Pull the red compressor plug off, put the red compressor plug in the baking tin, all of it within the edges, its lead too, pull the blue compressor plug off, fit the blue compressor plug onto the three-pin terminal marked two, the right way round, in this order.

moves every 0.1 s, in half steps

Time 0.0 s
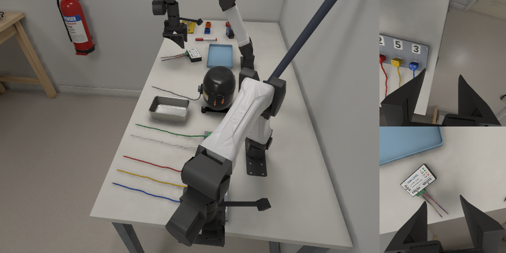C546 R491647538500600498488498401075 L515651302501600500490500401075

L500500500500500500471
L496498505497500500500
L493494512493498502500
L491494531490498503500
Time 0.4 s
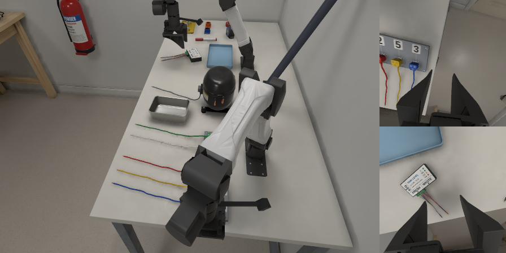C546 R491647538500600498488498401075 L515651303501600501490501401046

L488494557488496503500
L483488586483494505500
L480484609
L483486624483490505500
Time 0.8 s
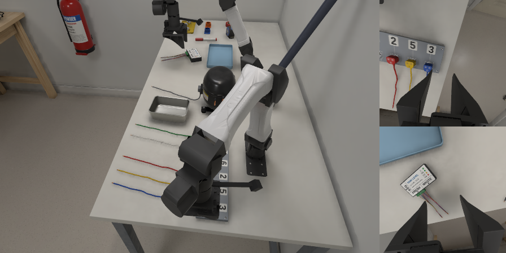C546 R491647538500600498488498401075 L513652317501600499488499401046

L488492634
L493496637488488503500
L494498639
L494500626488488503500
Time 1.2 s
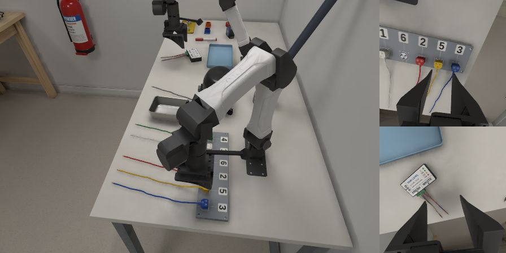C546 R491647538500600498488498401075 L511652339501600497487497401046

L492508606488490503500
L494516577489492504500
L495522547489494504500
L498524524492496504500
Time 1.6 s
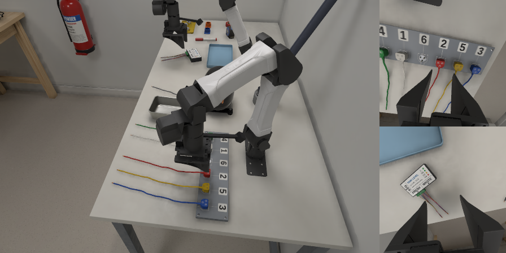C546 R491647538500600498488498401075 L511654353502600496486496401046

L499524507493498499500
L500520500
L500514497496500499500
L501510498496500499500
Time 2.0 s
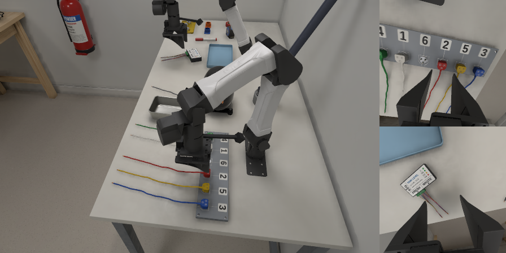C546 R491647538500600498488498401075 L511657353502600495487496401046

L501508498
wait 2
L495512503499500504500
L489518507501500508500
L488530506501500511500
L486540504503500512500
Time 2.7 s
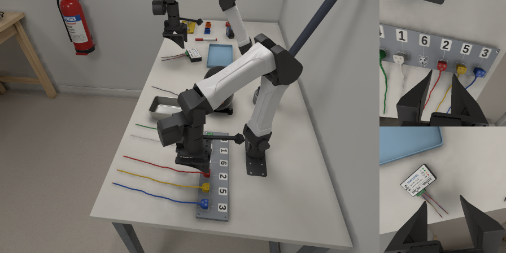C546 R491647538500600498488498401075 L511658353502600495487496401046

L488552503503500510500
L490558503504500508500
L492558504503500505500
L493554505
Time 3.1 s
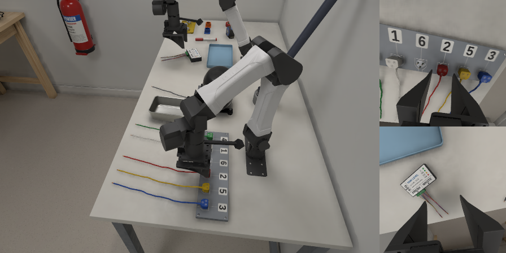C546 R491647538500600498488498401075 L511664354500600495487495401046

L495546506506502499500
L498534506
L499524507506500499500
L503520510
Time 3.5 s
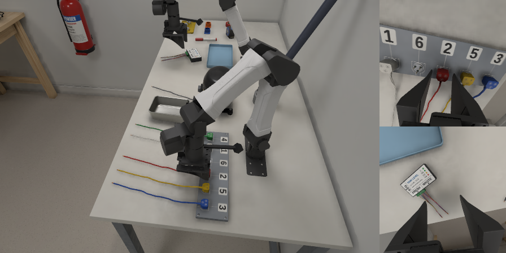C546 R491647538500600498488498401075 L511669354500600496487496401046

L503516510
hold
hold
hold
L501512508506500499460
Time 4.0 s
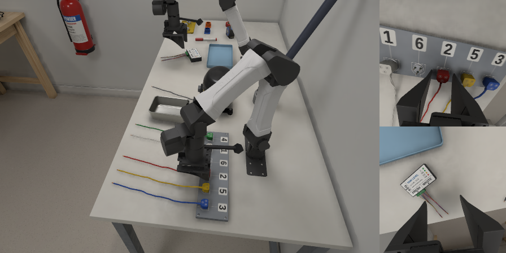C546 R491647538500600498488498401075 L512669354500600496487496401046

L501512508506500499460
L501512508506500499461
L501512508
L503500510
L506478512
L512458514505500497500
L516436518507500495500
L518416517507500495500
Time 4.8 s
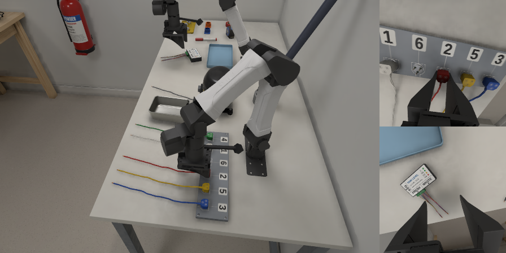C546 R491647538500600498488498401075 L512669354501600496487496401024

L518396517
L516384515
L510382513506500499500
L510414513503500502500
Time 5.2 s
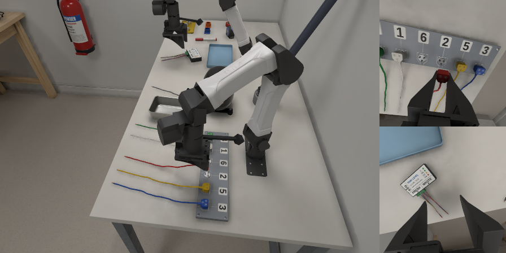C546 R491647538500600498488498401075 L510655353498600495487494401024

hold
hold
hold
hold
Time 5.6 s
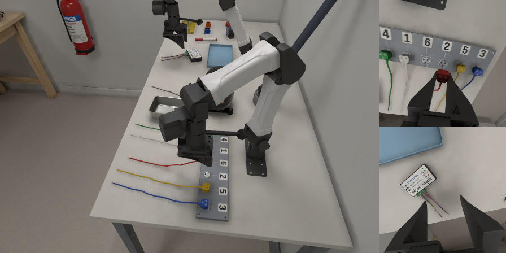C546 R491647538500600498488498401075 L513654355502600496487497401024

hold
L495488509
L491482511
L489468514
L486450514502500507500
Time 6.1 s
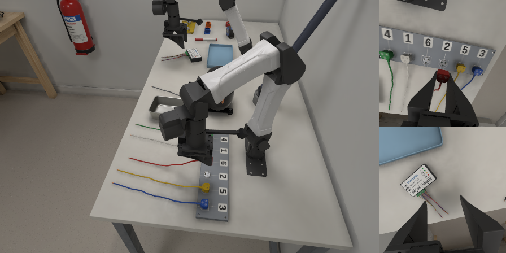C546 R491647538500600498488498401075 L512652355502600496486497401024

L486434512498500509500
L485422509496498512500
L484408508493498515500
L483394509489496520500
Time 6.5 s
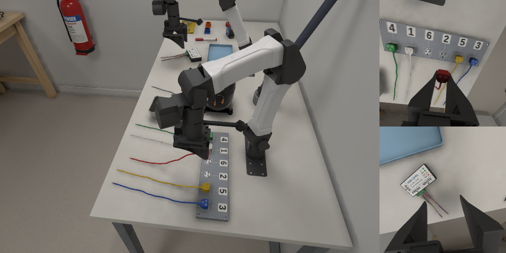C546 R491647538500600498488498401075 L509643355496600494486494401024

L478384511487496526500
L476378514485494532500
L472376519486494537500
L468376523488494541500
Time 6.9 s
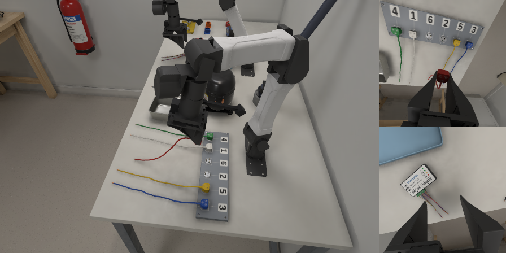C546 R491647538500600498488498401075 L502627357480597489488486402024

L465380534491494544500
L464384545495494545500
L465388559499496546500
L467394573506498543500
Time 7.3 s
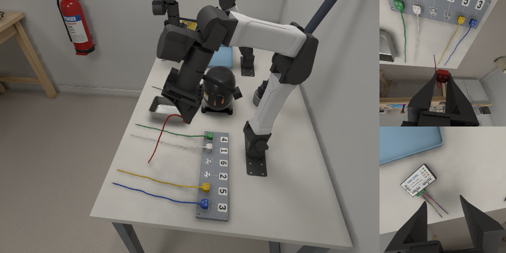C546 R491647538500600498488498401075 L494611363458590487490481402024

L467408589514502537500
L469424606520506529500
L477438622525510523500
L487450635528514517500
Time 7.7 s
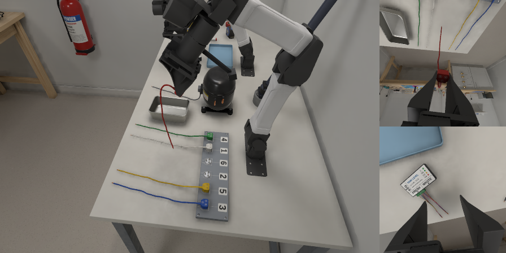C546 R491647538500600498488498401075 L489600376444582496487486402024

L497460641530518511500
L509468643529520505500
L523474641530520501500
L533478641530522498500
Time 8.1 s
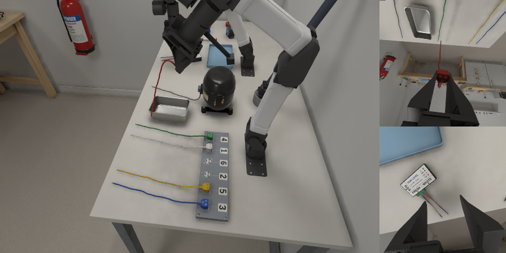C546 R491647538500600498488498401075 L489594400439578516472497404024

L531480640530524498500
L527478636530522498500
L524482624527522498500
L524484611525520497500
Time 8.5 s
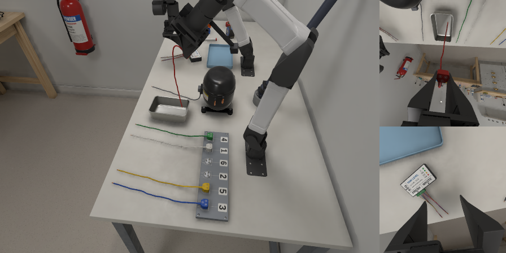C546 R491647538500600498488498401075 L494592416443577529461506408024

L522486594521516499500
L519488579518514499500
L513488564516510500500
L505490548513508500500
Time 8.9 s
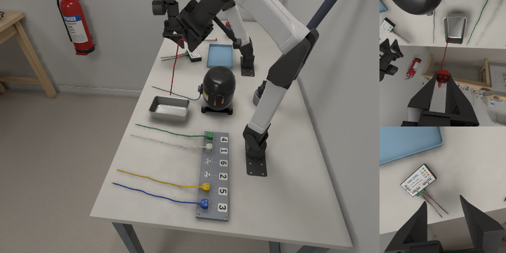C546 R491647538500600498488498401075 L499592426447575538453512412024

L500490536
hold
hold
hold
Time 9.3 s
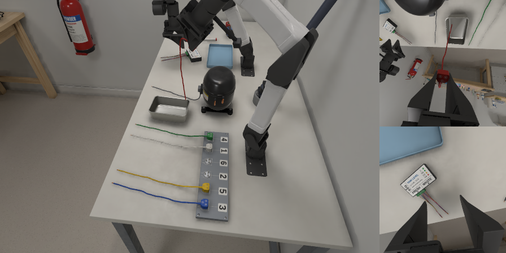C546 R491647538500600498488498401075 L499592428448575540453513413024

hold
hold
hold
hold
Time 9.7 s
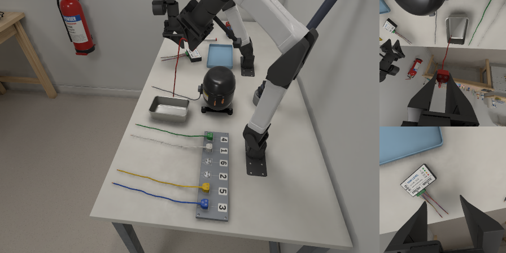C546 R491647538500600498488498401075 L499592428448575540453513413024

hold
hold
hold
hold
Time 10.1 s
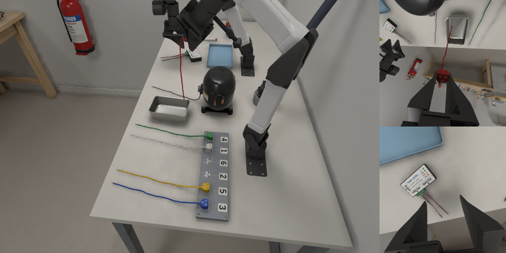C546 R491647538500600498488498401075 L499592428448575540453513413024

hold
hold
hold
hold
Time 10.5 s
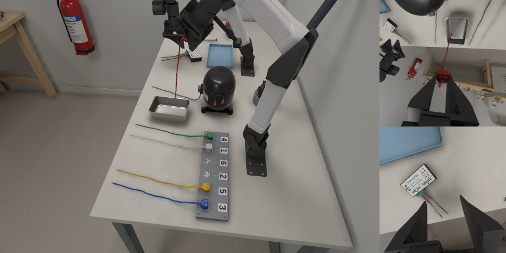C546 R491647538500600498488498401075 L499592428448575540453513413024

hold
hold
hold
hold
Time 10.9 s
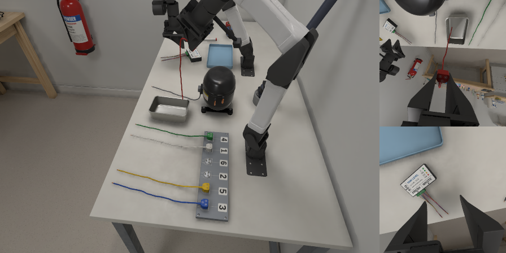C546 R491647538500600498488498401075 L499592428448575540453513413024

hold
hold
hold
hold
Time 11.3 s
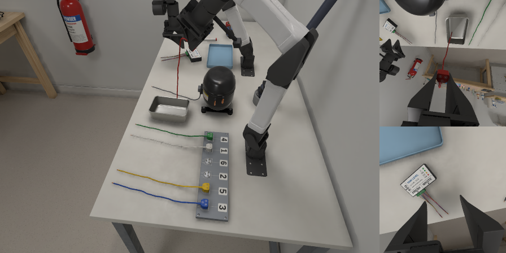C546 R491647538500600498488498401075 L499592428448575540453513413024

L496508517504502495500
L499528514500500490500
L503552515495498483500
L509574515489498476500
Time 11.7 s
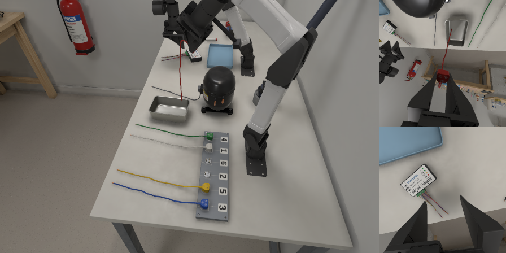C546 R491647538500600498488498401075 L499594428449577539453513413024

L509584515486496473500
L500584516484494475500
L478578511482492478500
L454570507481490482500
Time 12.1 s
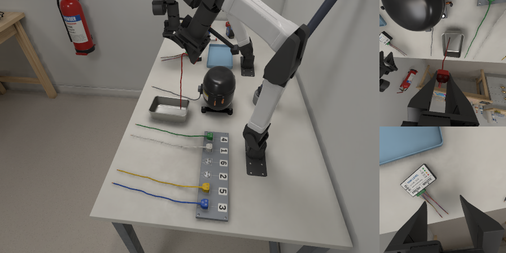C546 R491647538500600498488498401075 L500605428458585532456511411024

L431564509482486483500
L420564510485478483500
L421562509488474483500
L434564509491470483500
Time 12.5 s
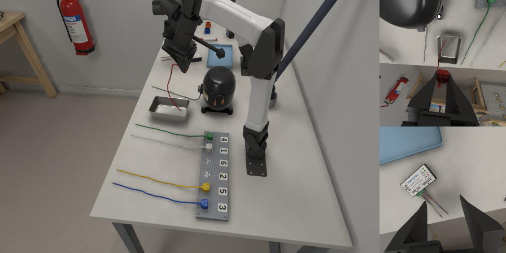C546 R491647538500600498488498401075 L491617430468592521463508407024

L462576503487466477500
L484592498485464470500
L498606493481460467500
L507624488477456461500
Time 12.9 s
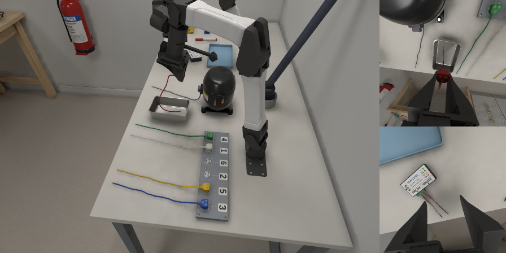C546 R491647538500600498488498401075 L489628431479597512477507403024

L501634486476458463500
L487630487477462468500
L467606494
L449580500
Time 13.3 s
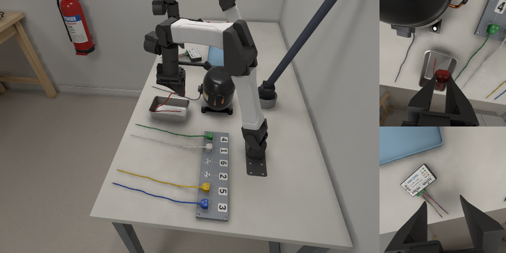C546 R491647538500600498488498401075 L490644430495600500490500400024

L453558501494490498500
L466542498496498499500
L474526497494500501500
L480514497
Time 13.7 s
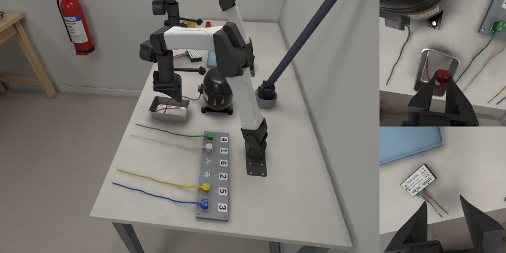C546 R491647538500600498488498401075 L487651430498600498493497400024

L481510498
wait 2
L489518504499506502500
L494530511497514500500
L492550517498522499500
L489570520498528496500
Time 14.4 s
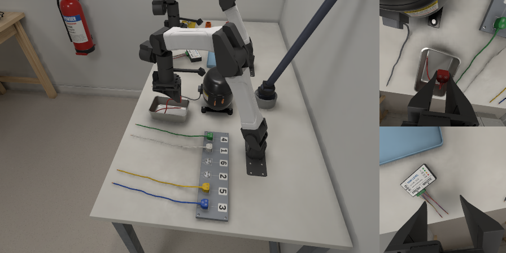C546 R491647538500600498488498401075 L486652431498600498489498401024

L490588523498530496500
L490596523498528496500
L488596521
L485588516500514500500
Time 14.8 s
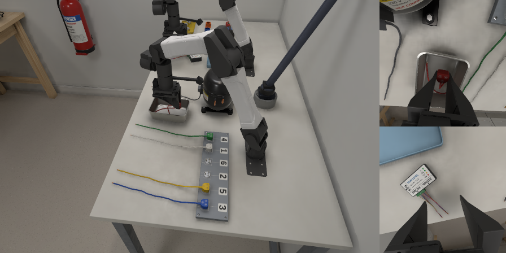C546 R491647538500600498488498401075 L485663433500600497480497402024

L484582510500508500500
L485574506498504499500
L492562501
L497550498498502496500
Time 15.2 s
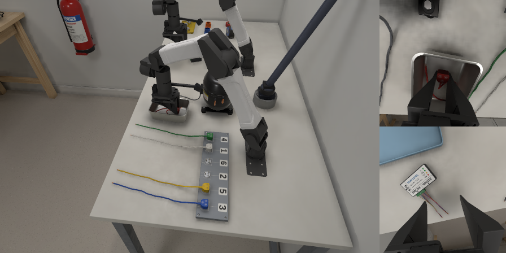C546 R491647538500600498488498401075 L483670434499600497479497402024

hold
L504530495
L504528495
hold
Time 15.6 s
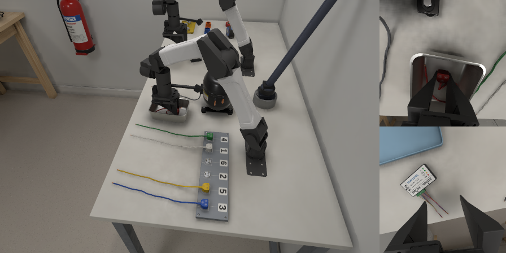C546 R491647538500600498488498401075 L483671434499600497479497402024

L504526495497504495512
hold
hold
L504524495
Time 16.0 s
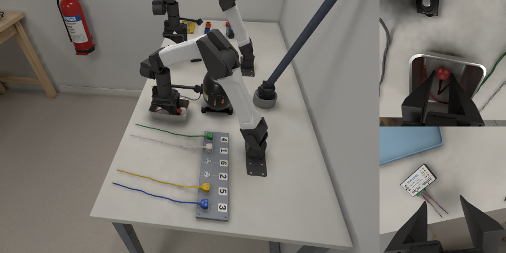C546 R491647538500600498488498401075 L483672434500600497479497402036

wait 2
L504494495500502497500
L504468495
L507444491498500499500
L512420489
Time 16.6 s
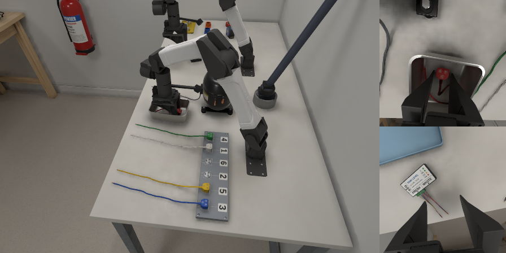C546 R491647538500600498488498401075 L484671433501600496479496402036

L511396486
L512376482
L510370472503500505500
L510380459505502507500
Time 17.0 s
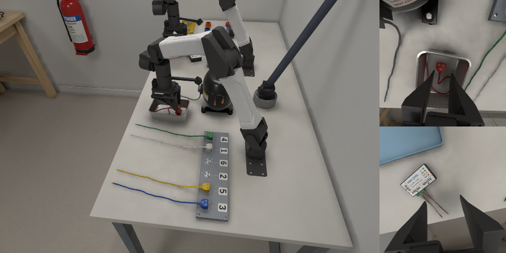C546 R491647538500600498488498401075 L484659432501600496479496402036

L509410431505502509500
L508440407505504509510
L514466380501506508500
L520486363498506506500
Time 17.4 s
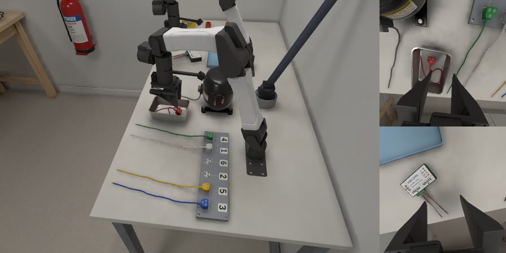C546 R491647538500600498488498401075 L486649422497600498480498402046

L521496355496508505500
L522496351496508505500
L522494351495510506500
L524492351495510506500
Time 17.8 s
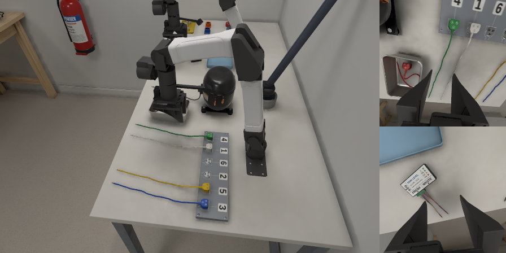C546 R491647538500600498488498401075 L491649400500600496482496402046

L524494351495512506500
L526498349
L524502348
L527506348496514505500
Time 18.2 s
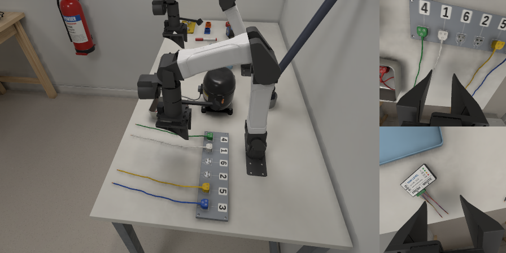C546 R491647538500600498488498401075 L496649378500600495483495402046

L530508347496514505500
L530508347496514505500
L523510349498514503500
L516512352499514504500
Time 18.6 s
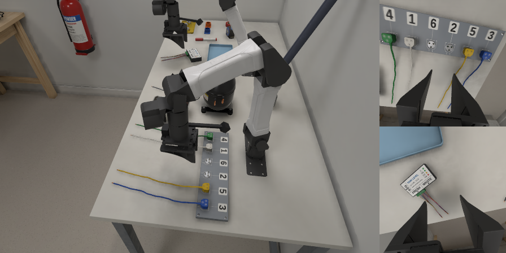C546 R491647538500600498488498401075 L501651356501600494485495401046

L515514353501512506500
L512516356
L505522368503508505500
L498524391502506507500
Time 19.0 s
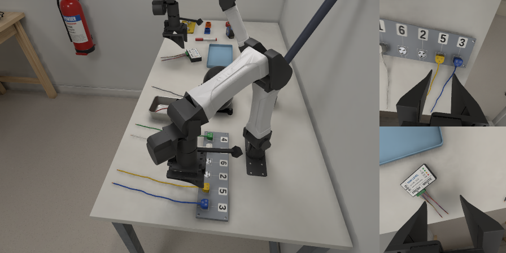C546 R491647538500600498488498401075 L507653335502600494486495401046

L497532423504504508500
L499538453503502505500
L496534476505502504500
L496530492
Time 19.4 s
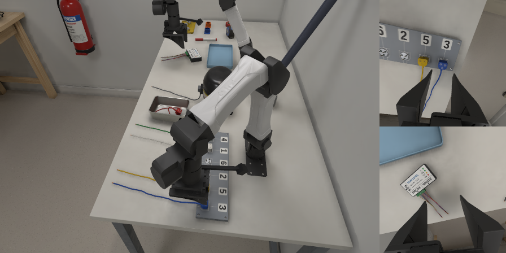C546 R491647538500600498488498401075 L508656326500600494487494401046

L498526499507502501500
L502524504
hold
hold
L498522499
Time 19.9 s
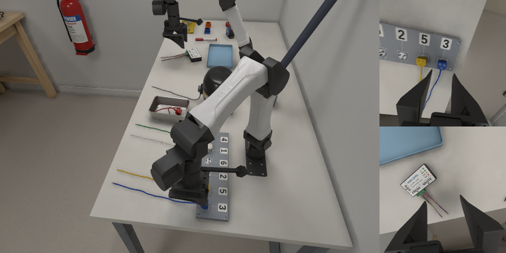C546 R491647538500600498488498401075 L508657326500600494487495401046

L495526496504502501500
L495536496503502502500
L494546495
L497556498
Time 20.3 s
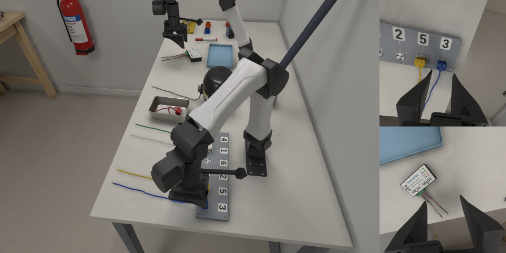C546 R491647538500600498488498401075 L508659325500600494487494401046

L497562498
L497562498
L498556499
L498546499504500501500
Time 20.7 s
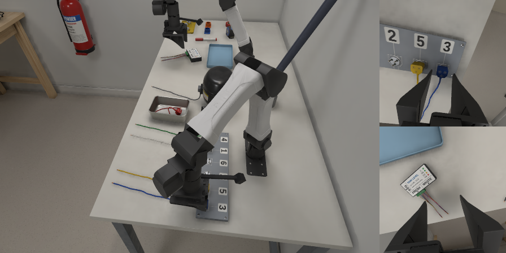C546 R491647538500600498488498401075 L508666326500600495487495401046

L497538500
L499530502506500499500
L502524504
hold
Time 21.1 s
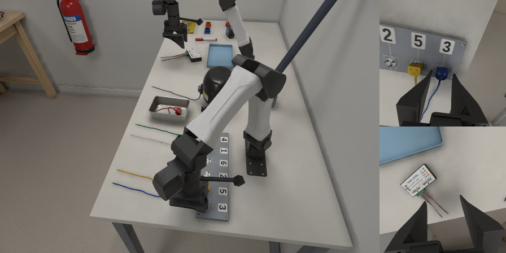C546 R491647538500600498488498401075 L508667325500600495487495401046

hold
L503518505506500499460
L503518505506500499460
L503518505506500499460
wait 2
L503518505506500499460
L502518501503502500476
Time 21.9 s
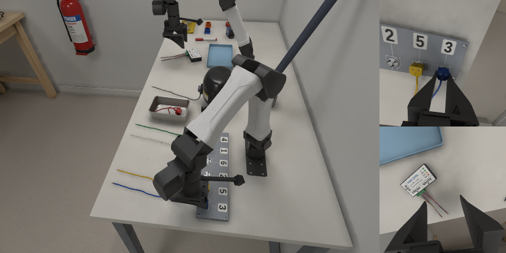C546 R491647538500600498488498401075 L508667326500600496487496401024

hold
L503514500
L504490501
L507462501
L512434507504500498500
L515412510505500497500
L511400506504500498500
L508394503500502500500
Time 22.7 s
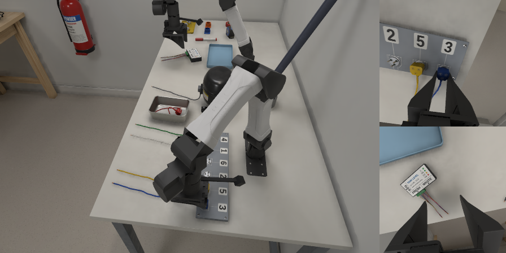C546 R491647538500600498488498401075 L508666326501600498487499401024

L506396502
hold
hold
hold
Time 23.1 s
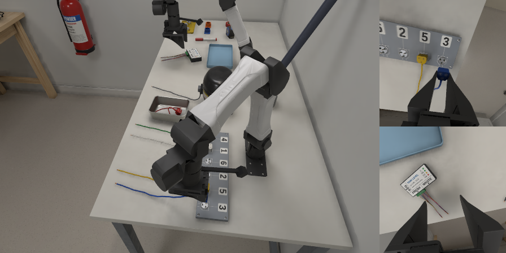C546 R491647538500600498488498401075 L508655326499600497487497401024

hold
hold
hold
L493494502495500503500
L485500509489500507500
